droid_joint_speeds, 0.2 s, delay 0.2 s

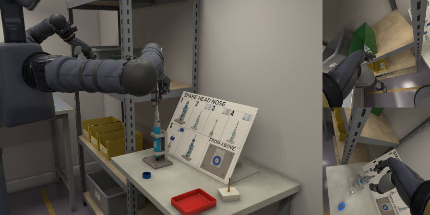R joints 97 80 -88 124 88 -61 14, 461 -277 269, -1 0 -100, 85 53 -1, 42, tips 15 18 125, 24 75 126, 7 75 125, -10 40 66, -22 40 59. L joints 114 45 -75 135 88 -101 89, 386 126 388, 0 0 -100, -100 0 0, 96, tips 15 12 123, 21 -106 124, 4 -106 125, -13 -107 122, -28 -104 102. Torso joints 675. Base. Camera -326 -1102 532, 68 69 -25, 71 -71 -1

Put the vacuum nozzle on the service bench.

[-0.23, 0.00, -0.11, 0.02, -0.26, 0.25, 0.07, 0.56, 0.000, 0.000, 0.000, 0.000, 0.000, 0.000, 0.000, 0.000, 0.000, 0.000, 0.000, 0.000, 0.000, 0.000, 0.000, -0.01, 0.01, 0.00, 0.01, 0.00, 0.01, -0.01, 0.00, 0.000, 0.000, 0.000, 0.000, 0.000, 0.000, 0.000, 0.000, 0.000, 0.000, 0.000, 0.000, 0.000, 0.000, 0.000, 0.001, 0.000, 0.000, 0.00]
